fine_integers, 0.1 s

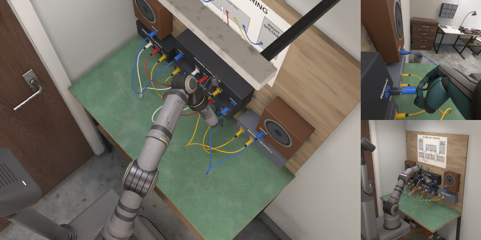R 586 72 240, 57 -6 -82, -44 -86 -24, 0, tips 11 29 90, 16 40 91, 6 38 53. Base. Camera 99 -264 1593, 26 29 -92, 74 -67 0
58607,7167,23983,-27976,7765,-9038,0,1078,2907,9022,1638,4001,9126,580,3821,5270,0,0,0

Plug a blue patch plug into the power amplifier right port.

59275,7266,23951,-27853,7116,-9166,41,1566,3891,8584,1851,3095,8492,571,3834,5259,-3,13,0
